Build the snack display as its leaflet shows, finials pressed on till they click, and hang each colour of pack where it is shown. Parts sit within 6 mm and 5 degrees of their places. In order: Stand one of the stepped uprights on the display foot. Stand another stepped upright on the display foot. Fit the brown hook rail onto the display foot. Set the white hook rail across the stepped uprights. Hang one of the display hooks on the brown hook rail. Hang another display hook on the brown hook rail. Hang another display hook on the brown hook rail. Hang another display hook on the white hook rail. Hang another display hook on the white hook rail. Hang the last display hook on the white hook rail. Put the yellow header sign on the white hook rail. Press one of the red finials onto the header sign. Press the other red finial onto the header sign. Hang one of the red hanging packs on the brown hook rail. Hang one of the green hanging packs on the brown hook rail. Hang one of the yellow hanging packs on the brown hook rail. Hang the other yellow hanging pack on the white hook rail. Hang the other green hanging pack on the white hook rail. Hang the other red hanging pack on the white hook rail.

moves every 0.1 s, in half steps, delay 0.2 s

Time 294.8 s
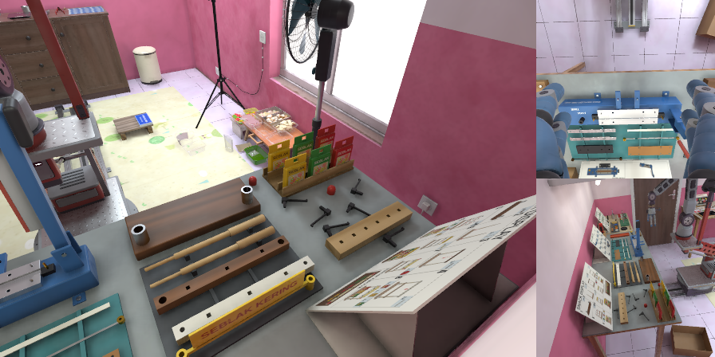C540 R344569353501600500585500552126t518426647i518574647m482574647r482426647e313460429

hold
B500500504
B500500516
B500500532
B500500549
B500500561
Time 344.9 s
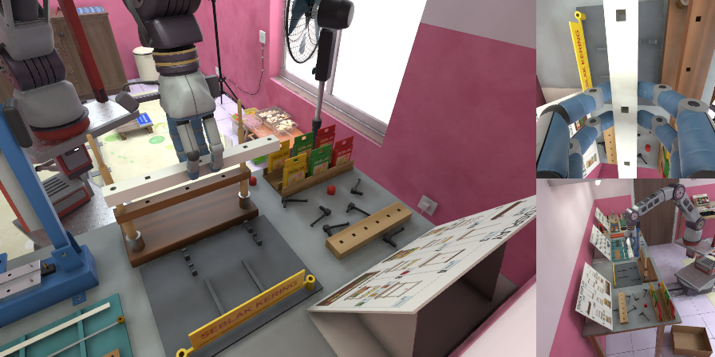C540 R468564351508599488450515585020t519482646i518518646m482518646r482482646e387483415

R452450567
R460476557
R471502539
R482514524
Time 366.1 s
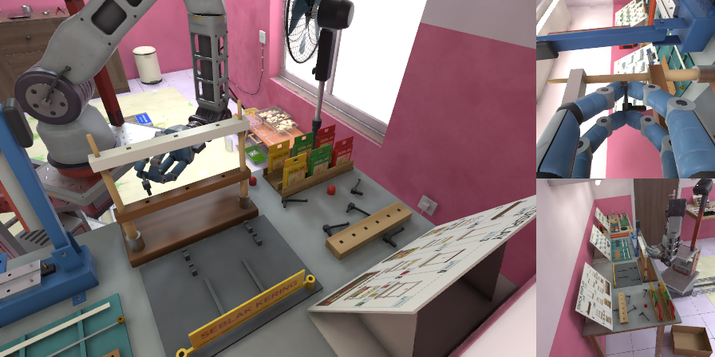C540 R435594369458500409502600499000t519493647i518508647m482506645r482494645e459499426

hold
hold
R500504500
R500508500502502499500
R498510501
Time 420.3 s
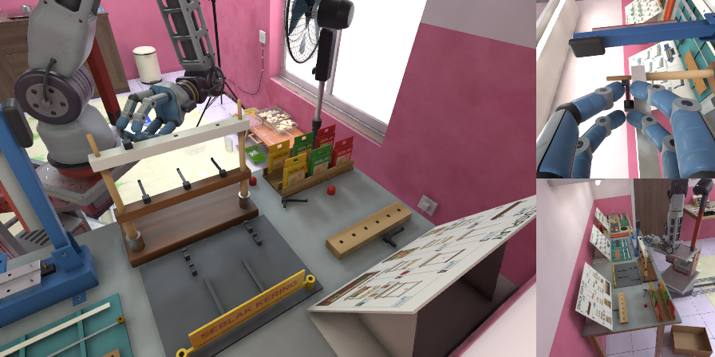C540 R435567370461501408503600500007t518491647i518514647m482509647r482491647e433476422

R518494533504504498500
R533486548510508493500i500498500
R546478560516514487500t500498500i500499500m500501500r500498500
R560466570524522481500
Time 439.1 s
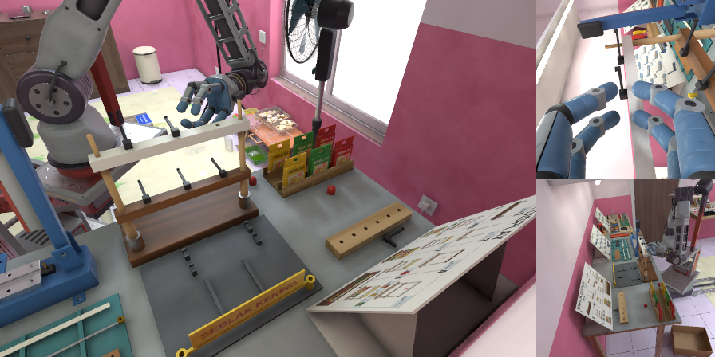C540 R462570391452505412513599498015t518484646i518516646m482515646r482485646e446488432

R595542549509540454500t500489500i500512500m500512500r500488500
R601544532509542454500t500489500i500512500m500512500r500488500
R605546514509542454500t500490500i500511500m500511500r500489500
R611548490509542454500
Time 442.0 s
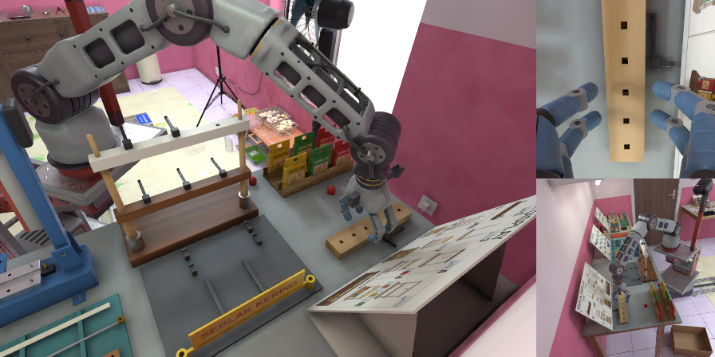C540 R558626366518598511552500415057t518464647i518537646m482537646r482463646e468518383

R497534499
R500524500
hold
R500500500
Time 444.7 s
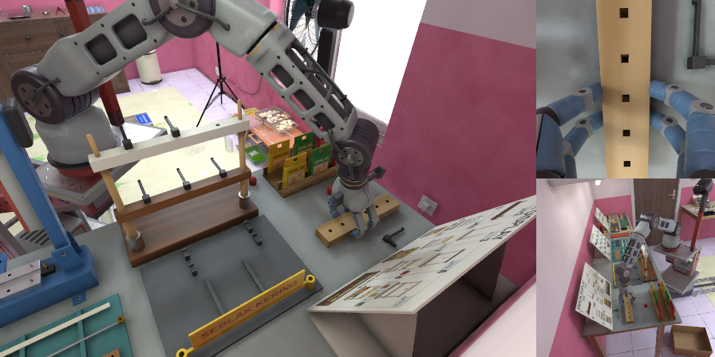C540 R552633375518598511552500415044t518471646i518530646m482530646r482470646e467516387

R500498500t500510497i500484496m500484496r500515496
R500496500t500501500i500499500m500499500r500501500
Rt500499500i500501500m500501500r500499500
R502496499
R502496499t500499500i500501500m500501500
R500492500r500499500
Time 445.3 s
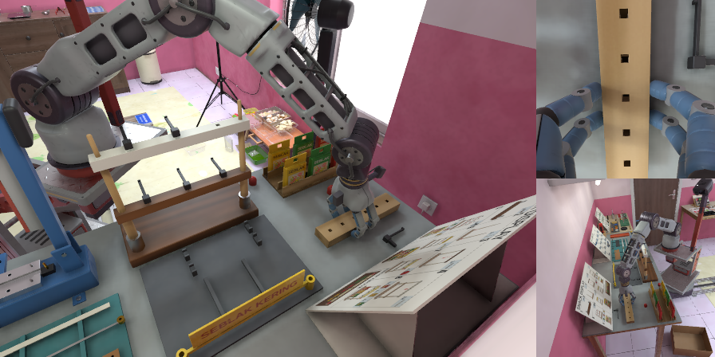C540 R552633375518598511552500415048t518468646i518533647m482532647r482468646e467516387

R501480497t500496500i500504500m500504500r500495500
R504466495499500498500t500501500i500498500m500498500r500499500
R522456490500500496500t500506500i500494500m500494500
R539456488499500494500t500510500i500490500m500490500r500501500
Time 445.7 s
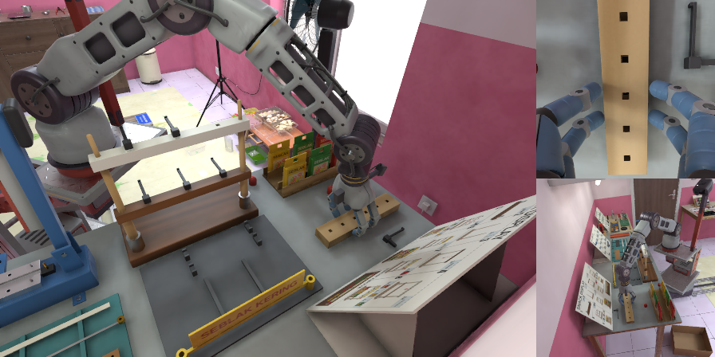C540 R553629374519598511552500415052t518466646i518534647m482534647r482466646e466514387

R565468481500500491500t500511500i500489500m500488500r500499500
R582480479500498487500t500511500i500488500m500488500r500499500
R589500479500498487500m500492500r500501500
R583512485498498488500t500507497i500489496m500489496r500516497
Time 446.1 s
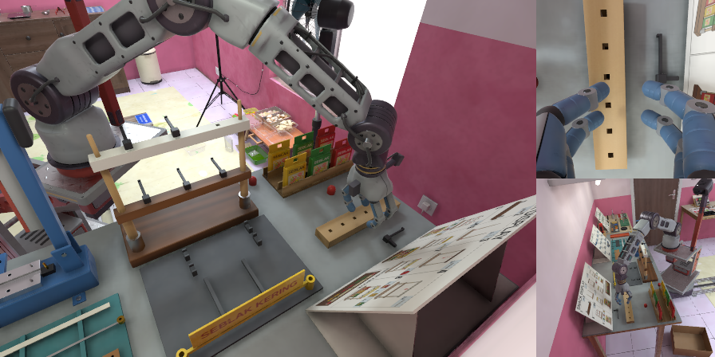C540 R564622371525596511553496415027t518479646i518522647m482522647r482466646e468518386

R566522492t500501500i500499500m500499500r500501500
R546522498499500494500t500502501i500498501m500498501r500501501
R525514500i500500502m500500502r500500502
R510506501r500507500
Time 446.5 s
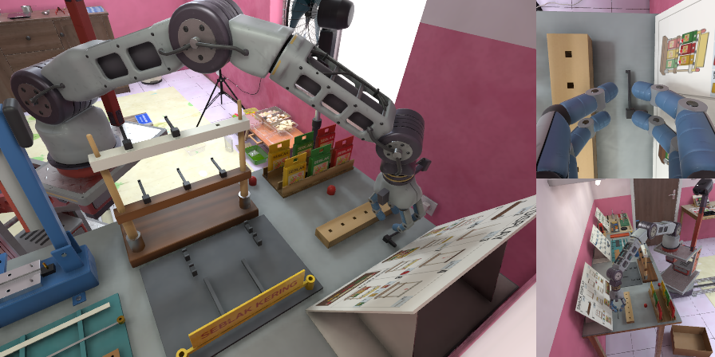C540 R578625369530595510553493416016t518484646i518516646m482516646r482471646e474532385

Rr500510500
R500500500r500511500
Rt500504498i500493497m500493497r500506498
R500504500t500500499i500499500m500500499r500506500
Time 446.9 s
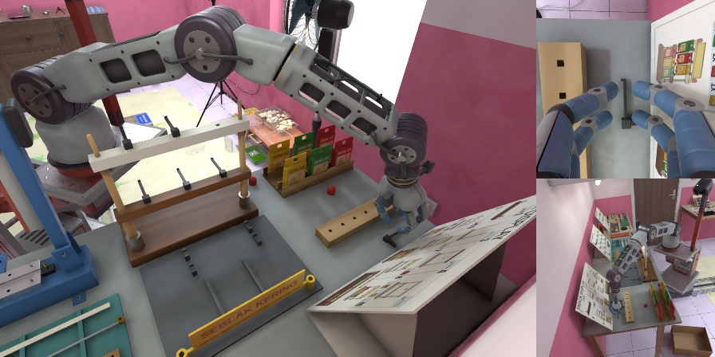C540 R579626369531595510553492416013t518486647i518515647m482515647r482479647e475533385

R500514500t500499500i500501500m500501500
R500524500
R500530500
R500530500
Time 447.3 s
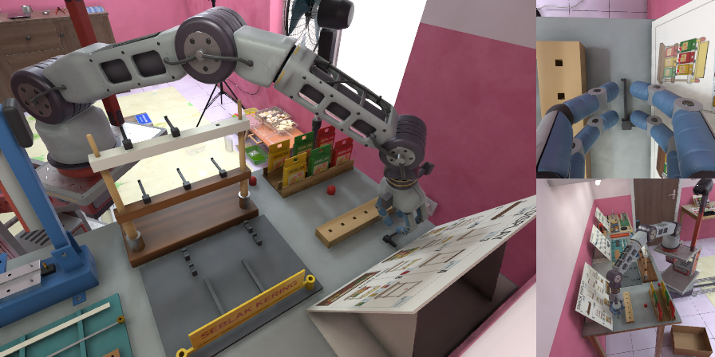C540 R579628369531595510553492416012t518486646i518514646m482514646r482485647e475535385

R500528500
R500518500
R500510500
R500504500
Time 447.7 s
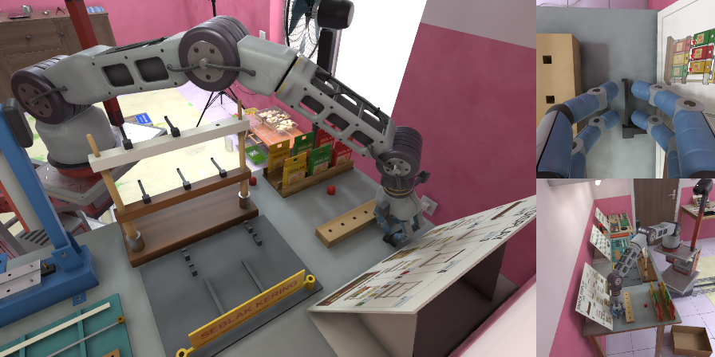C540 R579633369531595510553492416013t518486646i518514646m482514646r482486647e476538385

Rt500503500i500497500m500497500r500504500
Rt500504500i500496500m500496500r500505500
Rt500505500i500496500m500496500
Rt500504500i500496500m500496500r500505500
Rt500504500i500496500m500496500r500504500
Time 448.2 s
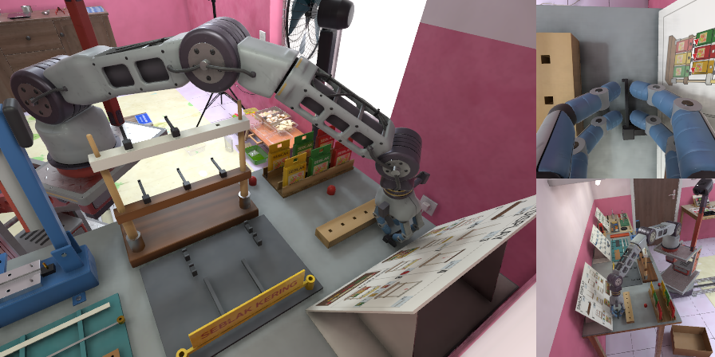C540 R579634369531595510553492416006t518489646i518511646m482511646r482490646e476538385

Rt500504500i500496500m500496500r500504500
Rt500504500i500496500m500501500r500499500
Rt500501499i500498499m500497499r500502499
Rt500504498i500494497m500492497r500508497
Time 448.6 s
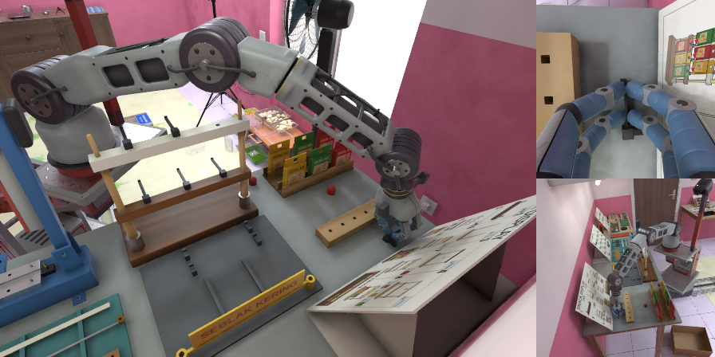C540 R579634369531595510553492416000t518494647i518508647m482510647r482492646e476538385

Rt500502498i500496497m500494497r500505498
Rt500502499i500497498m500495498
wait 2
R500488500
R498474501500498500500
R494460501500492500500
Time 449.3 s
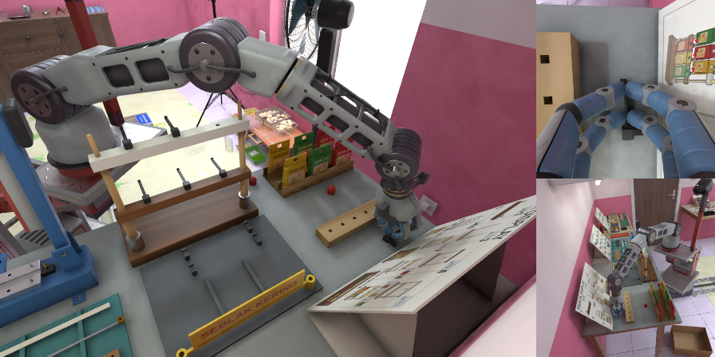C540 R579633369531595510553492416000t518494646i518507646m482509646r482492646e476538385

R486460503500482500500
R475464504500470500500
R470468507498460501500
R462476509498452501500
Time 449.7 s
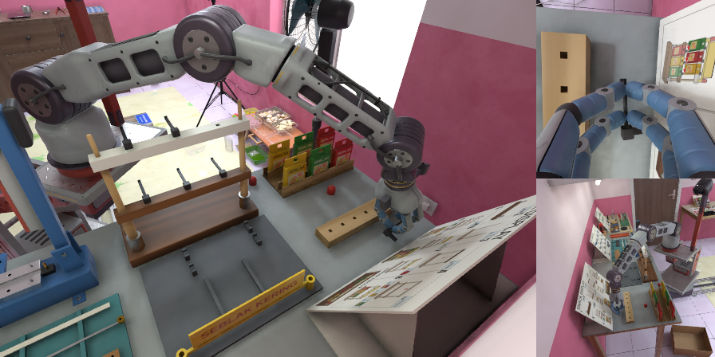C540 R577626369530595513562492422000t518494646i518507646m482509646r482492646e474531384

R457482509498444501500
R455490508499442503500
R456494508498440501500
R459500508498440501500
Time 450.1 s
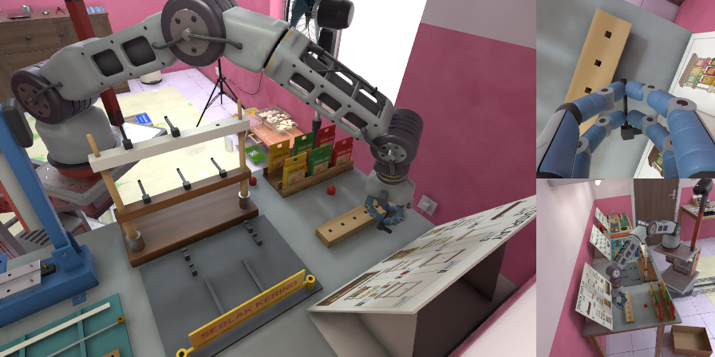C540 R568622371523595521586491450000t518494646i518507646m482509646r482492646e471525383

R461500507498440501500
R462502509497442504500
R460502510496442502500
R463504511496440502500
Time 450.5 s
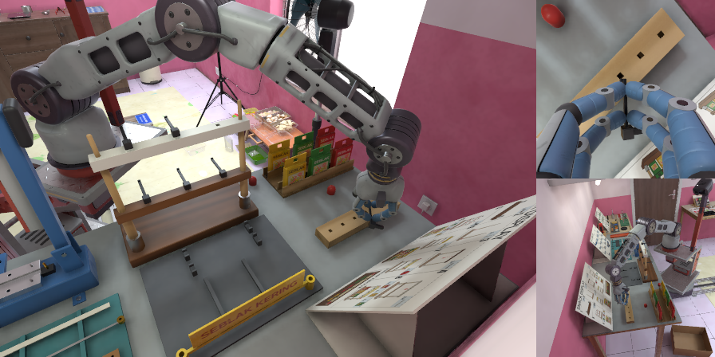C540 R560622373512596527599490489000t518494646i518507646m482509646r482492646e470524382

R463506511498440501500
R465508512499444503500
R466510514498448501500
R474514511498458501500
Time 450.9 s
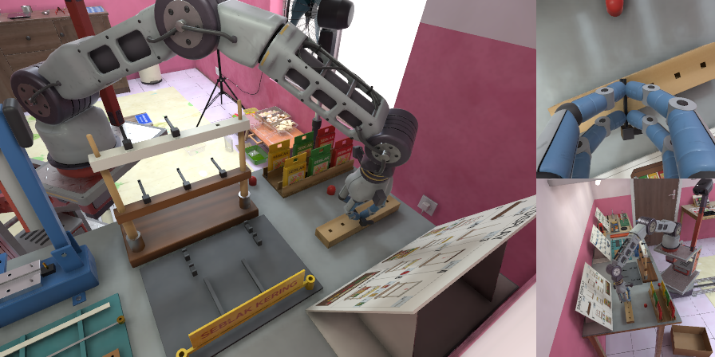C540 R552623376501596528595491529000t518494646i518507646m482509646r482492646e470523383

R481516510498468501500
R489518506498480501500
R495516503498490501500
R497512499
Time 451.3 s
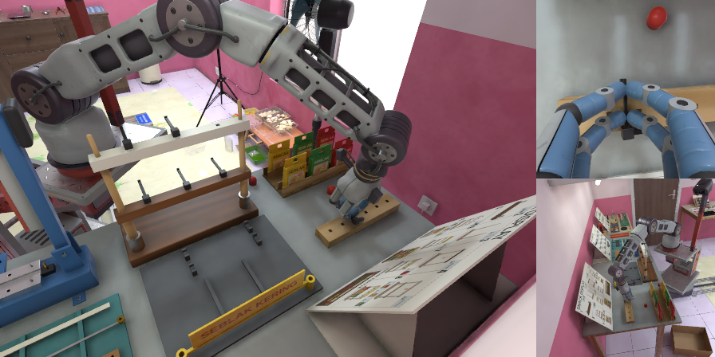C540 R548626378494596526586492551000t518494646i518507646m482509646r482492646e470523385

hold
R500500500500500500500
hold
hold
